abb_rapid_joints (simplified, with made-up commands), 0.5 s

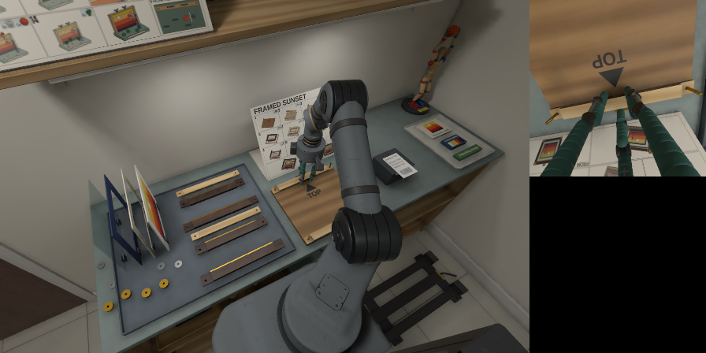R joints 63 -42 59 86 -10 41 -64, 529 -293 28, 0 0 -100, -53 85 0, 37. Torso joints 756. Base. Head -26 50. Camera 8 136 826, 58 -28 -77, -43 -90 0
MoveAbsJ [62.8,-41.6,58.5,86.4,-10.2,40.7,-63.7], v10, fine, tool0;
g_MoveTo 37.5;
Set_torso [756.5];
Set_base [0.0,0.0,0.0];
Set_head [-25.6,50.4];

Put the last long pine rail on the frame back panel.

MoveAbsJ [63.1,-42.1,58.4,87.0,-10.0,39.5,-63.2], v10, fine, tool0;
g_MoveTo 48.7;
Set_base [0.0,0.1,0.0];
Set_head [-25.5,50.4];
